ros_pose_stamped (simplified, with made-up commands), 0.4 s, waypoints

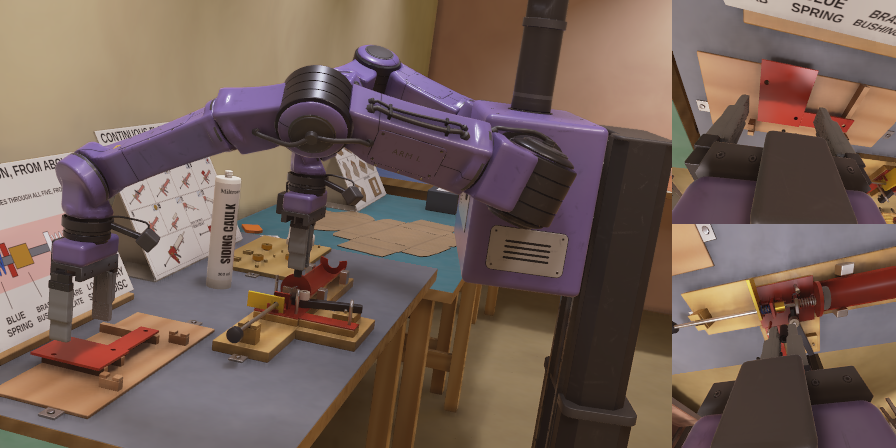R 390 -57 113, 0 -1 -100, -19 -98 1, 13. L 652 246 62, 0 0 -100, -19 -98 0, 94. Base. Camera 228 1367 492, 7 -98 -21, -99 -10 12
right_pose: {position: {x: 0.3899, y: -0.0568, z: 0.1129}, orientation: {x: 0.995, y: -0.096, z: 0.000, w: 0.003}}
right_gripper: {position: 0.0130}
left_pose: {position: {x: 0.6519, y: 0.2459, z: 0.0624}, orientation: {x: -0.996, y: 0.094, z: 0.000, w: 0.001}}
left_gripper: {position: 0.0940}
base: {forward: 0.0000, left: 0.0000, turn_left: 0.000}

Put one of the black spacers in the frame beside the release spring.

right_pose: {position: {x: 0.3826, y: -0.0234, z: 0.1069}, orientation: {x: 0.996, y: -0.092, z: 0.000, w: -0.001}}
right_gripper: {position: 0.0101}
left_pose: {position: {x: 0.6522, y: 0.2463, z: 0.0633}, orientation: {x: -0.995, y: 0.095, z: 0.000, w: 0.000}}
base: {forward: 0.0000, left: 0.0000, turn_left: 0.001}
